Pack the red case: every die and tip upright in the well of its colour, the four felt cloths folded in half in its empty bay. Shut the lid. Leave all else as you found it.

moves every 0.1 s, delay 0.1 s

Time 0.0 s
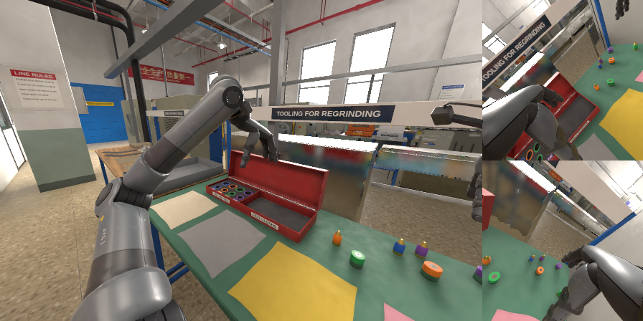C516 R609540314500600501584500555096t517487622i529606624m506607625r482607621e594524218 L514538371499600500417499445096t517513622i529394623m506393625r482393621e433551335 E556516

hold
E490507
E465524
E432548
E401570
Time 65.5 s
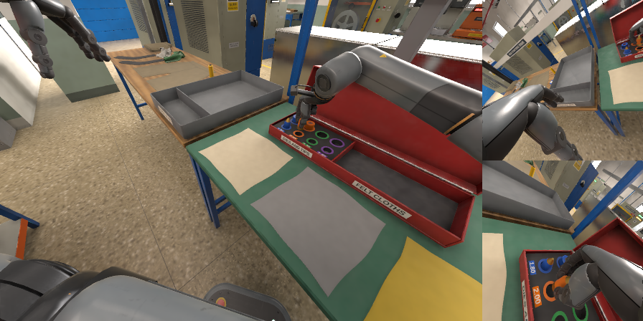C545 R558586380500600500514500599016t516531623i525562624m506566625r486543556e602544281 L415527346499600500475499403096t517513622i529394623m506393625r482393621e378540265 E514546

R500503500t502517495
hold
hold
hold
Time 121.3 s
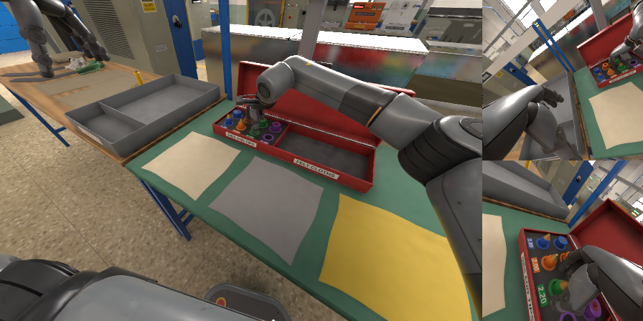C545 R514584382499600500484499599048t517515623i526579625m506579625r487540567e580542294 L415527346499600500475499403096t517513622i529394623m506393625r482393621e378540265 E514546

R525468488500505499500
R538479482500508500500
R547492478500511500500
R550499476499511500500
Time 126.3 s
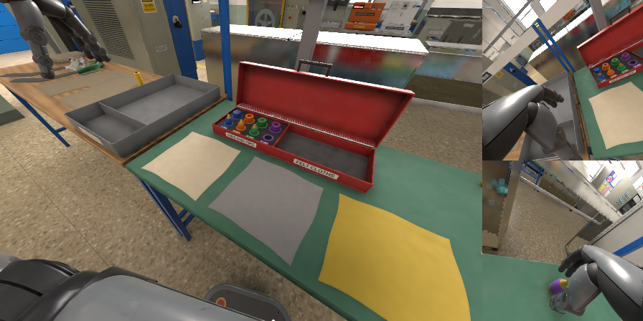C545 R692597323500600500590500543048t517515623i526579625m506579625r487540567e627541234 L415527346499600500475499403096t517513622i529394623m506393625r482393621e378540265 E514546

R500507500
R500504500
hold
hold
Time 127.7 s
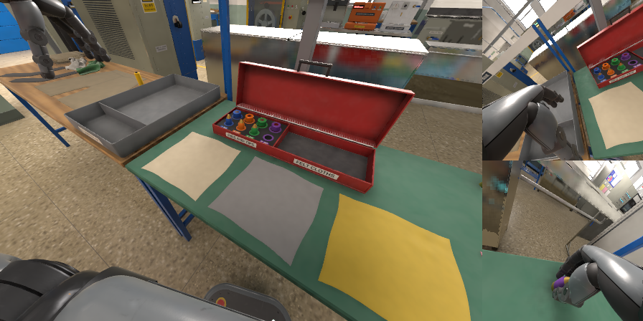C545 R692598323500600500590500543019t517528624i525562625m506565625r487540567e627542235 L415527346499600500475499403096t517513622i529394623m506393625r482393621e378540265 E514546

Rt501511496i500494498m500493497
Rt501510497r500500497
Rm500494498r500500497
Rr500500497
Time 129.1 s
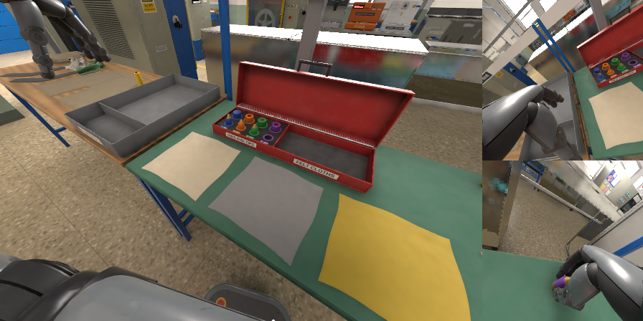C545 R692598323500600500590500543018t517529623i525561624m506564624r486542556e627542235 L415527346499600500475499403096t517513622i529394623m506393625r482393621e378540265 E514546

R500475500
R499465500
R493455501t501512497m500493498r500501500
R485453502500499500500t501514496i500494498m500492497
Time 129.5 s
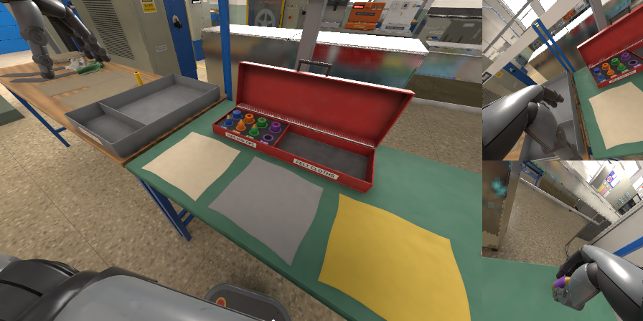C545 R691585323500600500590500543018t517529623i525561624m506564625r486542556e626538234 L415527346499600500475499403096t517513622i529394623m506393625r482393621e378540265 E514546

R470464505500494500500t501516496i499493498m500491497
R457479507500489500500m500491496
R449491508500488500500t501517495i499492497m500490496
R446495509500488500500
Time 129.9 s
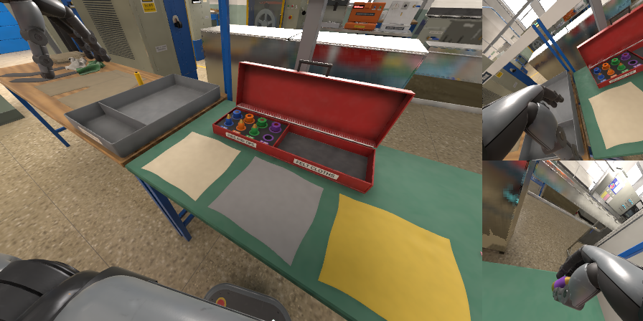C545 R674574326500600501584499554017t517529623i525561624m506564625r486543556e626534228 L415527346499600500475499403096t517513622i529394623m506393625r482393621e378540265 E514546

R444497509500488501500
R444498509500488501500
R444498509500488501500
R444498509500488501500
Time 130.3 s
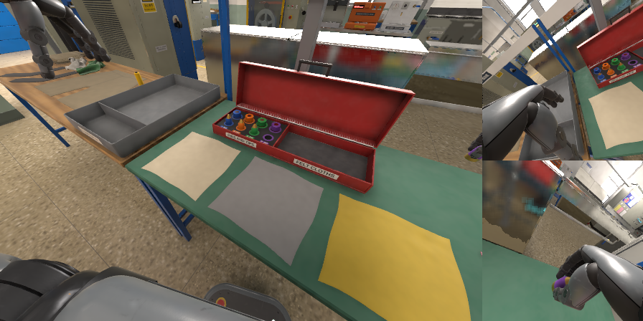C545 R651573330500600501573500568017t517529623i525561624m506564625r486543556e625533224 L415527346499600500475499403096t517513622i529394623m506393625r482393621e378540265 E514546

R444497509500488500500
R444497509500488500500e499497506
R445498510499489501500e499497510
R445498512499488501500e499498514
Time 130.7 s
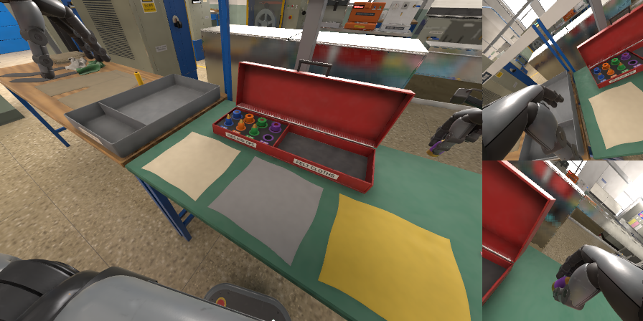C545 R627572334500600500561500579017t517529623i525561624m506564625r486543556e625531227 L415527346499600500475499403096t517513622i529394623m506393625r482393621e378540265 E514546

R445499513500488500500
R446499514500488500500
R446498515500488500500
R447498517500489501500
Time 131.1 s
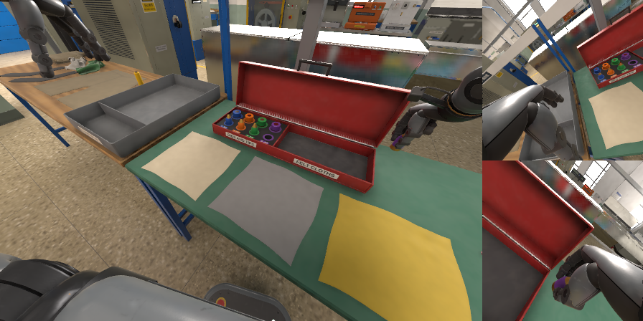C545 R607572340500600500547500588017t517529623i525561624m506564625r486543556e624532236 L415527346499600500475499403096t517513622i529394623m506393625r482393621e378540265 E514546

R447499518500490501500
R447500519500491500500
R447500520501491500500
R448500521501490500500
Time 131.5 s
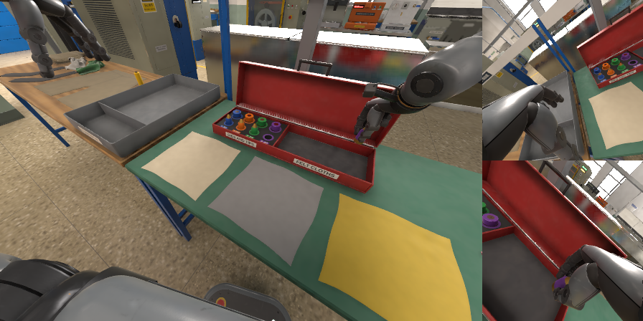C545 R584572348500600500534500594017t517529623i525561624m506564625r486543556e621533251 L415527346499600500475499403096t517513622i529394623m506393625r482393621e378540265 E514546

R449500522500490500500e482499538
R450501523500490500500
R449500524501491501500
R449500524501491501500
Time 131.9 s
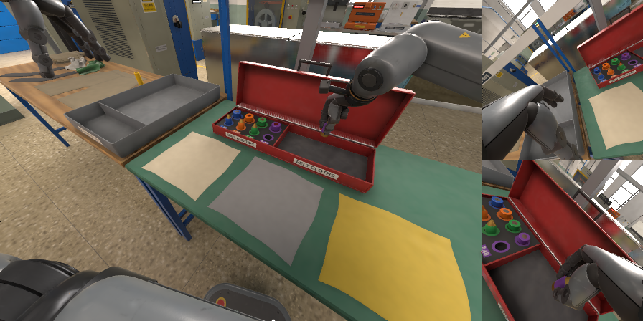C545 R559573359500600500518500598017t517529623i525561624m506564625r486543556e612534267 L415527346499600500475499403096t517513622i529394623m506393625r482393621e378540265 E514546

R450501524501490500500
R450502524501490500500
R451504523500490500500
R455508521500490500500
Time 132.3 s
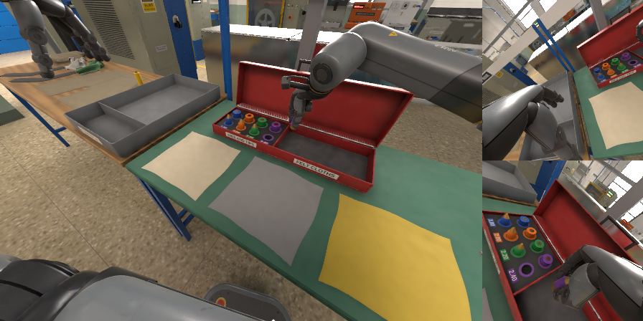C545 R540574369500600500506500600017t517529623i525561624m506564625r486543556e599535282 L415527346499600500475499403096t517513622i529394623m506393625r482393621e378540265 E514546

R466517515501493500500t502517495i500493498m500489495
R479526509
R491526503
R497519501
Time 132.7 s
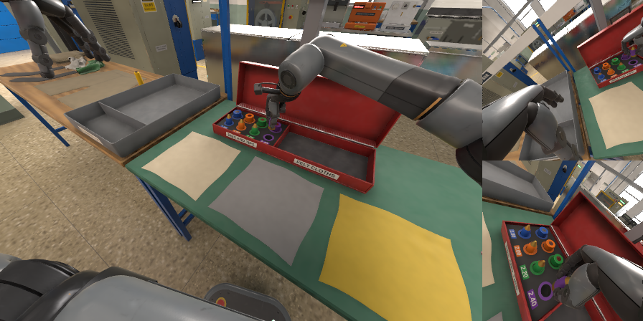C545 R527582375500600500498500600017t517529623i525561624m506564625r486543556e592539288 L415527346499600500475499403096t517513622i529394623m506393625r482393621e378540265 E514546

R500511499
R500506499
hold
hold
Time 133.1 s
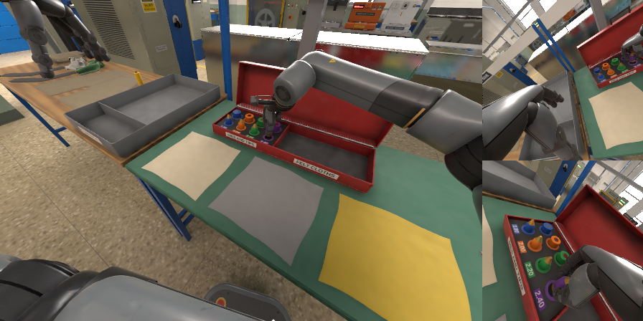C545 R527587375500600500498500600017t517529623i525561624m506564624r486543556e592541288 L415527346499600500475499403096t517513622i529394623m506393625r482393621e378540265 E514546

hold
hold
hold
R500499499
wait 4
R500501498
R500502498
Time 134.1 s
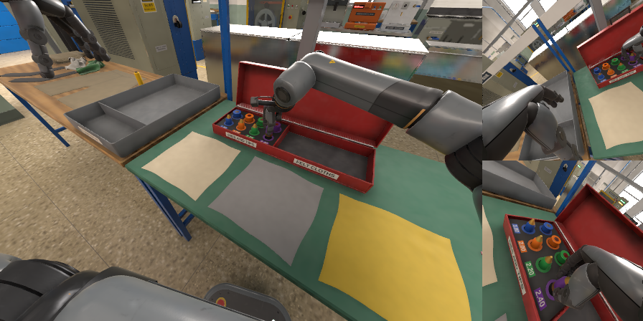C545 R527587374500600500498500600017t517529623i525561624m506564624r486543556e592541288 L415527346499600500475499403096t517513622i529394623m506393625r482393621e378540265 E514546

R500503499
R500504499
R499505499
R500504500
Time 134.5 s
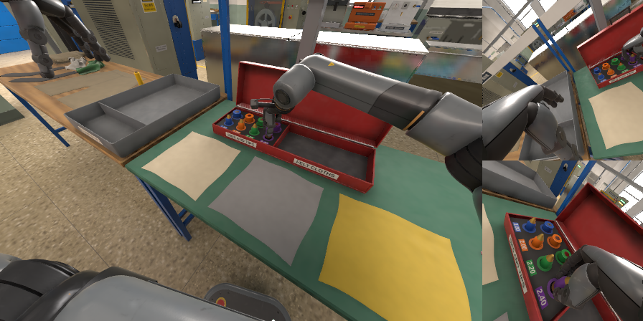C545 R527589374500600500498500600017t517529623i525561624m506564624r486543556e592541288 L415527346499600500475499403096t517513622i529394623m506393625r482393621e378540265 E514546

R500504500
R500504500
R500505499
R500506499
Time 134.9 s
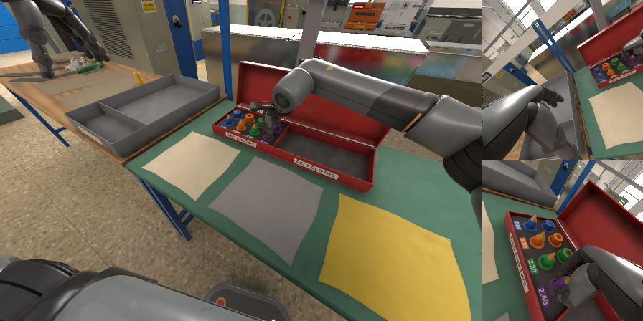C545 R527590374500600501498499600017t517529623i525561624m506564624r486543556e592542288 L415527346499600500475499403096t517513622i529394623m506393625r482393621e378540265 E514546

R500505499
R499503499
hold
R500500499
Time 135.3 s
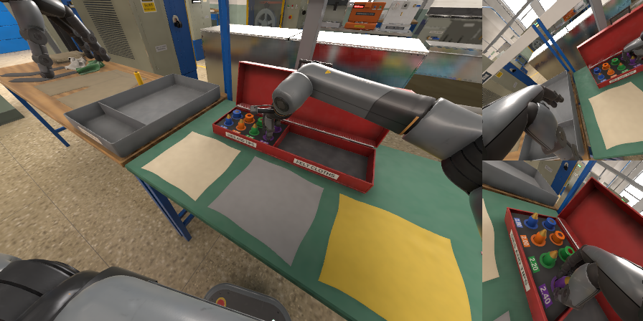C545 R527593374500600500498499600017t517529623i525561624m506564624r486543556e592543288 L415527346499600500475499403096t517513622i529394623m506393625r482393621e378540265 E514546

hold
R499499499
hold
hold
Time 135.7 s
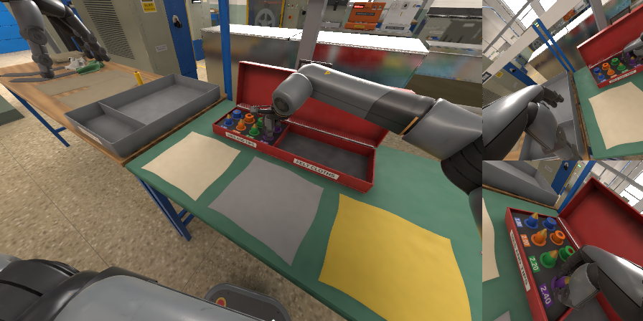C545 R527593374500600500498500600017t517529623i525561624m506564624r486543556e592543288 L415527346499600500475499403096t517513622i529394623m506393625r482393621e378540265 E514546

R499499499t501508498i500497499m500494498
Rt501500500i500499500m500499500
Rt500499500i500501500m500501500
Rt500498500i500501500m500501500
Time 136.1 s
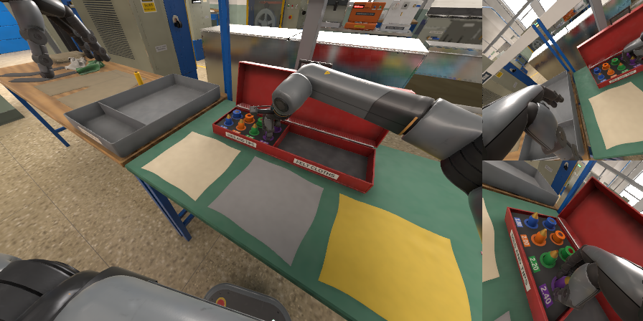C545 R527593374500600500498500600020t517528623i525562625m506566625r486543556e592543288 L415527346499600500475499403096t517513622i529394623m506393625r482393621e378540265 E514546

Rt500498500i500502500m500502500
R501499500t500497500i500503500m500502499
Rt500492500i501511500m500508499r500498504
Rt500494500r500497506
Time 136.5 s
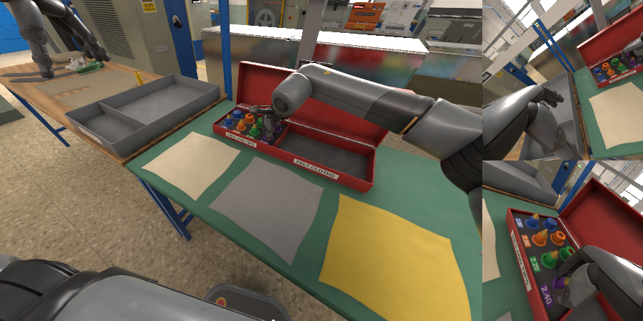C545 R527593374500600500498500600027t517524623i525566624m506570624r486543557e592543288 L415527346499600500475499403096t517513622i529394623m506393625r482393621e378540265 E514546

Rt500495500m500505500r500497507
Rm500501500r500499506
Ri500501500r500500504
hold
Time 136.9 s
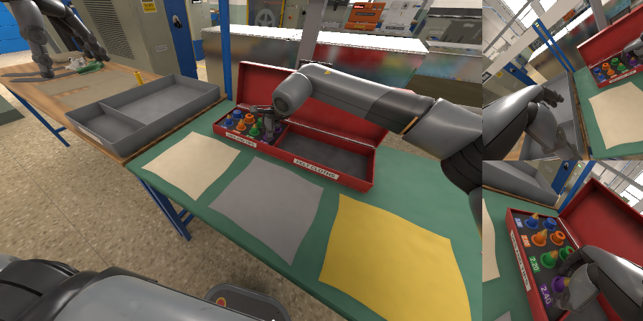C545 R527593374500600500498500600038t517520623i526573624m506575624r487540565e592543288 L415527346499600500475499403096t517513622i529394623m506393625r482393621e378540265 E514546

Rr500500501
Rr500500501
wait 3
Lr501508501
Lr503537497
Lr505562472
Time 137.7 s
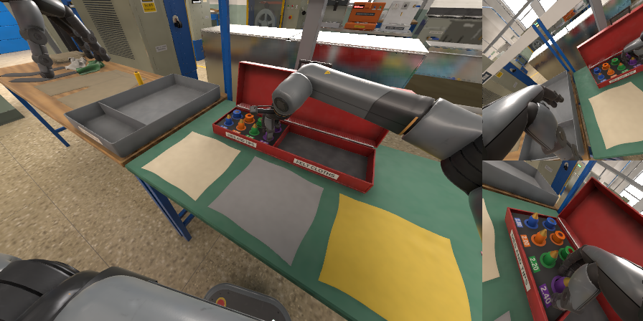C545 R527593374500600500498500600038t517520623i526574624m506575624r487540567e592543288 L415527346499600500475499403096t517513622i529394623m506393625r482398622e378540265 E514546

Lr504556453
Lr502529451
hold
Lr500499490
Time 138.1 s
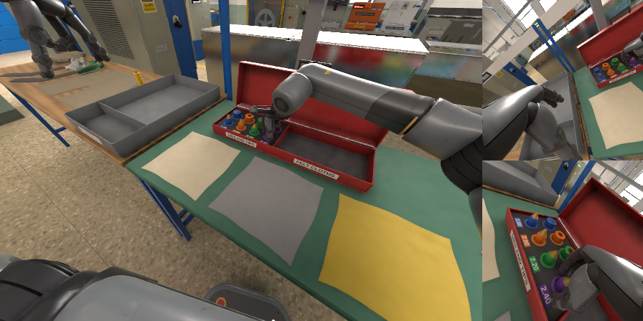C545 R527593374500600500498500600038t517520623i526574624m506575624r487540567e592543288 L415527346499600500475499403096t517513622i529394623m506393625r487460573e378540265 E514546

Lr500499497
R500498499t500496500i500504500m500504500 L501501501t500495501i499505501m500506500
R500494499 L502504502500501500500t500489502i499511501m500511500
R500487500m500503500 L504509503t500487502i499511501m500512500
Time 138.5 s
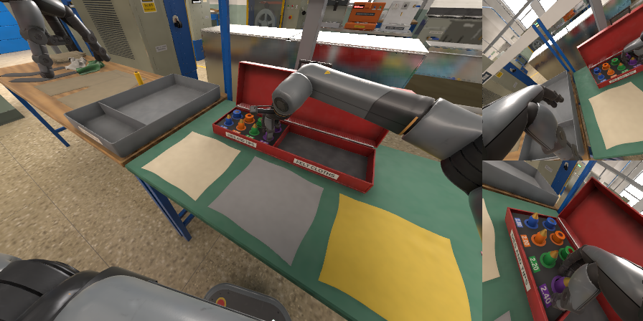C545 R527592374500600500498500600042t517518623i526576625m506576624r487540567e592542288 L415527346499600500475499403096t517511622i529397624m506396625r487459567e378540265 E514546

R500481500 L506513505500502500500t500488501i499512500m500512500
R499474499 L509518508500503500500i499512500m500512500
R497468497 L511523510500504500500i499511500m500512500
R491469494500502500500 L512527511500505500500t500497498i499511500m500512500
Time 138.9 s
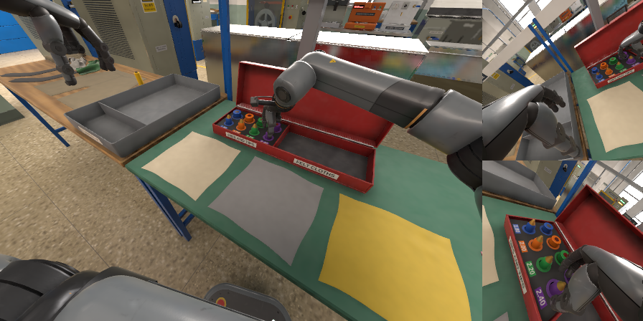C545 R526581373500600501498499600046t517516623i526578624m506578624r487540567e592538287 L419535349499600499470499405066t517497624i527415625m506414625r487459567e378542264 E514546

R484477489500505500500 L512528511500505500500t500492499i500505500m500505500
R476486485500508500500 L513528512500505500500t500490500i500504500m500505500
R471493481500511500500 L513528512500505499500t500497500i500503500r500500499
R468499478500512500500 L513528512501505499500t501486499i499510499m500510498r500500497
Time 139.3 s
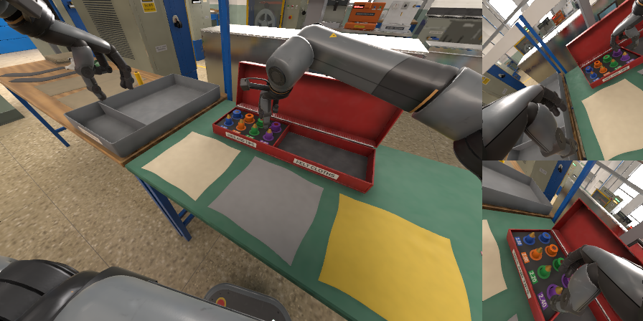C545 R519574369499600501507499600046t517516623i526578624m506578624r487540567e586532289 L424546354499600499464499407052t517489624i526421625m506421625r487459567e377543264 E514546

R467501478500512499500 L513528512501505500500t500497500i500501500m500501500r500501500
R466501477499511500500 L513528512500505500500t500491499i500502499m500503499r500501500
R466500478499511500500 L513528512500505500500t499502500i500495500m500496501r500500501e502493502
R467500478500512500500 L513529511500505500500e502493502
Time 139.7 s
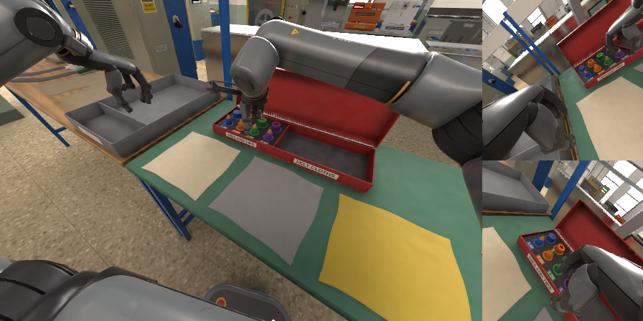C545 R502574358499600500526500597046t517516623i526578625m506578624r487540567e576528292 L430560359499600499456499410040t517481623i526425624m506425624r487460566e378542265 E514546

R467501478500512500500 L512529511501506500500e502493502
R469503479500512500500 L510529510501505499500
R473506481500512499500 L509531509500504499500
R476512483500510499500 L508531508
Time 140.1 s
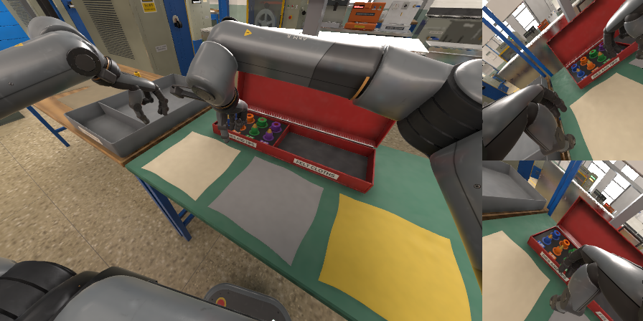C545 R489576349500600501543500590046t517516623i526578625m506578624r487540567e562526295 L435573364500600499449499414045t517484623i526422624m506423625r487460566e379539267 E514546

R476519482500507500500 L506532507500501500500
R479523484500505501500 L505530505501501500500
R484523488500504500500 L503525504501501500500
R490520492500503500500 L502519502500501500500
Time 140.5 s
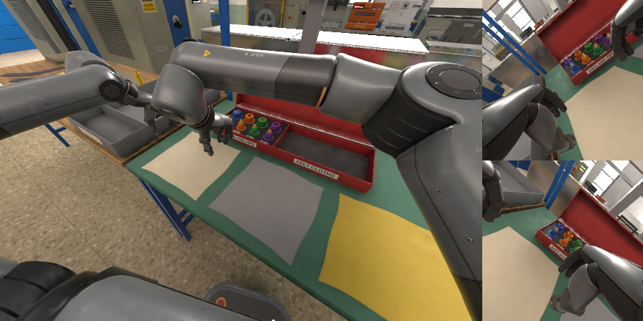C545 R481583343500600501551500586046t517516623i526578624m506578624r487540567e553529296 L437584366499600499448499415045t517484623i526422624m506422625r487460566e380537268 E514546

R494515494500502500500 L501514502
R497510496 L501509501
R498505498499501500500 L501505500
R499502499
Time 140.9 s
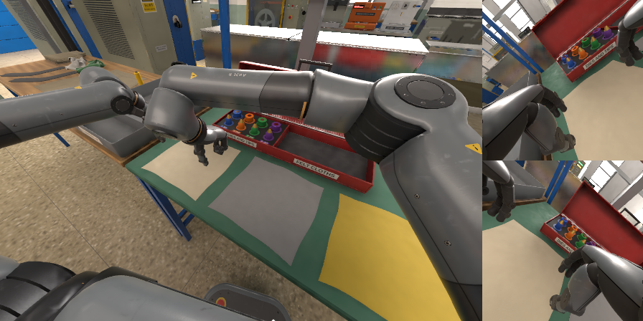C545 R478589341500600501553499585046t517516623i526578624m506578624r487540567e550531296 L437590367499600499447499415045t517484623i526422624m506422625r487460566e380536269 E514546

L500500500
hold
hold
R500503500 L501502500
R500506500 L501506500
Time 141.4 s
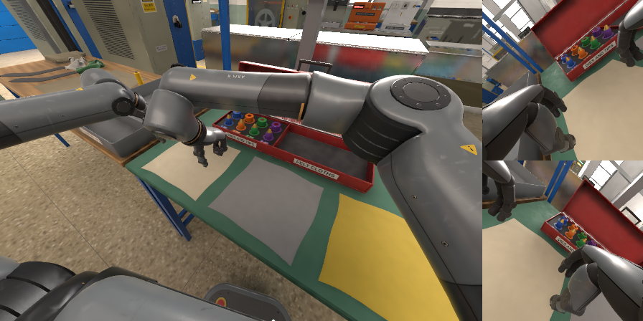C545 R478590341500600500553500585046t517516623i526578624m506578624r487540567e550532296 L437590367499600499447499415045t517484623i526422624m506422625r487460566e380536269 E514546

R501510501 L501511499
R502513501 L501514499
R501516501 L502515499
R501516501 L502515500
